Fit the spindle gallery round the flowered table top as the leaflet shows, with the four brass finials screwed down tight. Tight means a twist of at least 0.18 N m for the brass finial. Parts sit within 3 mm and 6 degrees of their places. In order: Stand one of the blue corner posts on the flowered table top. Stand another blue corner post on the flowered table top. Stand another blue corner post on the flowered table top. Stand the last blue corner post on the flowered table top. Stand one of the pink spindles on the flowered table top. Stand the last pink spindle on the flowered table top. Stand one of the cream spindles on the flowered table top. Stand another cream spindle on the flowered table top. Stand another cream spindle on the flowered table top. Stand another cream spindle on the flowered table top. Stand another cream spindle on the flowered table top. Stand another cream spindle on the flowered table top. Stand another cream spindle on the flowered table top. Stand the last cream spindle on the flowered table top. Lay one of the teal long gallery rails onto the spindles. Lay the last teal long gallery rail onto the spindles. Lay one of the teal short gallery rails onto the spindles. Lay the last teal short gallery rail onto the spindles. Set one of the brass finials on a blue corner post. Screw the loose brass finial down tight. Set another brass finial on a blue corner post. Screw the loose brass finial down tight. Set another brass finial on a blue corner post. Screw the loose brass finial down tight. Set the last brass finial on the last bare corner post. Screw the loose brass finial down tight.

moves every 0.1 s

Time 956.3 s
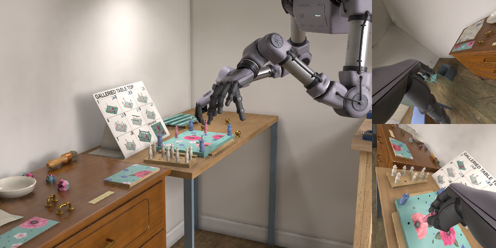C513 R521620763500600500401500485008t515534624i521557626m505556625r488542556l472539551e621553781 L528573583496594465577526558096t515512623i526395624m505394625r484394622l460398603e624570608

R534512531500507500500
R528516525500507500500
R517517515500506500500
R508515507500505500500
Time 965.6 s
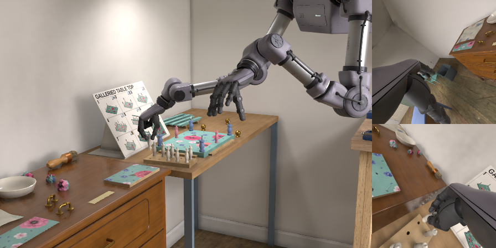C513 R461623721500600500400500499008t515535624i521557625m505558625r488542557l472539552e565562725 L528573583496593465577526558096t515512623i526395624m505394625r484394622l460398603e624570608

R512458521500507500500r500501499l500501499
R520473534500507499500
R524488543500507499500
R526500547500506499500
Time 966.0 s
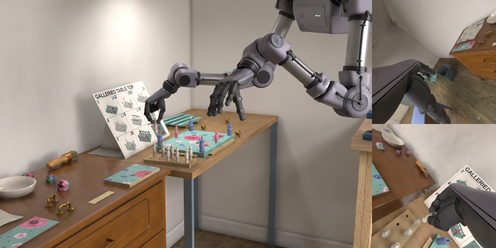C513 R468611733500600500400500509008t515535624i521557625m505558625r488543556l472540551e574566734 L528573583496594465577526558096t515512623i526395624m505394625r484394622l460398603e624570608

R526505547500506500500
R527508548500506500500
R527508547500505499500
R526508547500505499500
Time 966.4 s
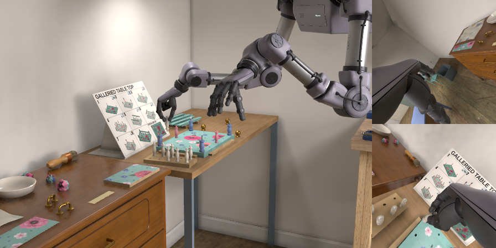C513 R479613752500600500402500517008t515535624i521557625m505558625r488543556l472540551e585567751 L528573583496594465577526558096t515512623i526395624m505394625r484394622l460398603e624570608

R526507548500506500500
R527508547500506500500
R526508547500505500500
R527508548500506500500
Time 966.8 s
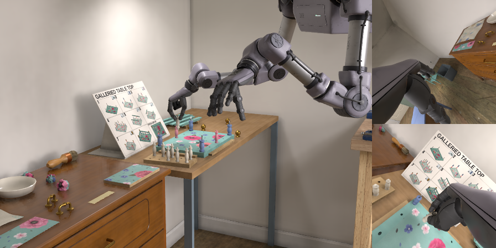C513 R489616769500600500403500524008t515535624i521557625m505558625r488543556l472540551e595562769 L528573583496594465577526558096t515512623i526395624m505394625r484394622l460398603e624570608

R526507547500506500500
R527508548500506500500
R527508547500505500500
R527508548500506500500
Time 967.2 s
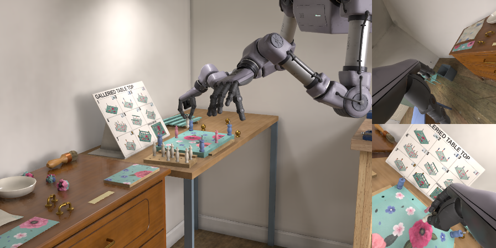C513 R500619788500600500405500532008t515535624i521557625m505558625r488543556l472540551e604552785 L528573583496594465577526558096t515512623i526395624m505394625r484394622l460398603e624570608

R527508548500506500500
R526508548500505500500
R526508547500504500500
R524509542500504500500
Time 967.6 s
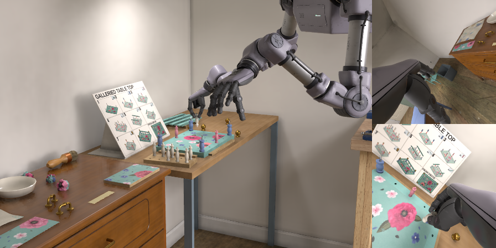C513 R512623810500600500408500539008t515535624i521557625m505558625r488543556l472540551e609541796 L528573583496594465577526558096t515512623i526395624m505394625r484394622l460398603e624570608

R521510536501505500500
R515511525501505500500
R509510515500504500500
R503506506
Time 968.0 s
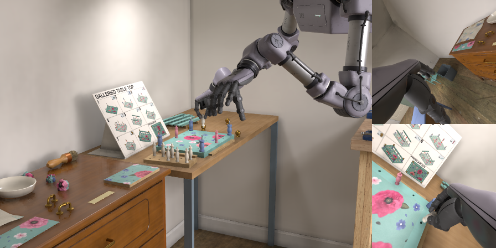C513 R518627821500600500410500545008t515535624i521557625m505558625r488543556l472540551e611538798 L528573583496593465577526558096t515512623i526395624m505394625r484394622l460398603e624570608

hold
R500501500
hold
hold
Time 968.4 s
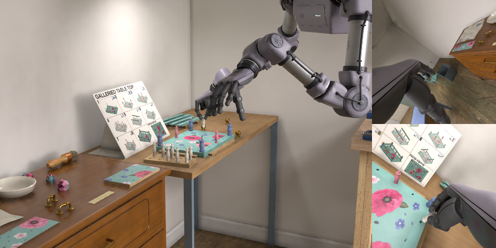C513 R519628822500600500411500546008t515535624i521557625m505558625r488543556l472540551e610539798 L528573583496593465577526558096t515512623i526395624m505394625r484394622l460398603e624570608

R500502499501500500500
R500504499501500501500
R501506499502500501500
R501506499502500502500
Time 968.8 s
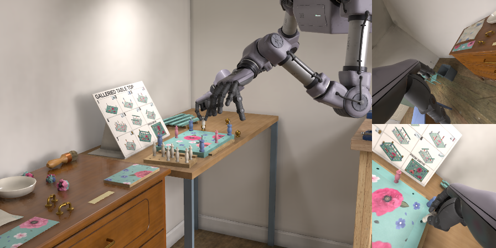C513 R519629821499600501411499546008t515535624i521557625m505558625r488543556l472540551e611540796 L528573583496593465577526558096t515512623i526395624m505394625r484394622l460398603e624570608

R500506498
R500506499501500501500
R500506500501500501500
R501506500
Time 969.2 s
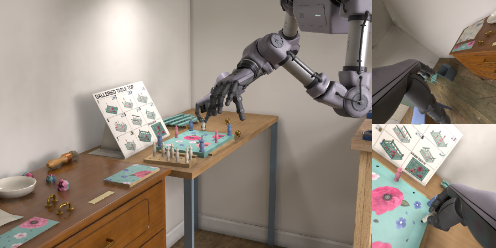C513 R519632821497600503411496545008t515535624i521557625m505558625r488543556l472540551e611543794 L528573583496593465577526558096t515512623i526395624m505394625r484394622l460398603e624570608

R501506499
R499506500
R499506500
R500505500
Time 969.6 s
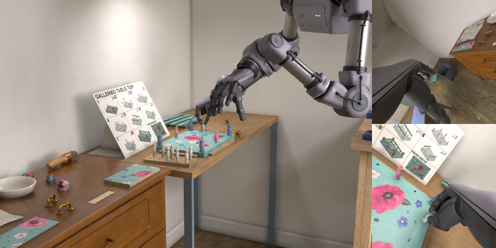C513 R519634821497600503411496546008t515535624i521557625m505558625r488543556l472540551e610546792 L528573583496593465577526558096t515512623i526395624m505394625r484394622l460398603e624570608

Rm500493497
hold
hold
Rt500505498i500497499m500497498
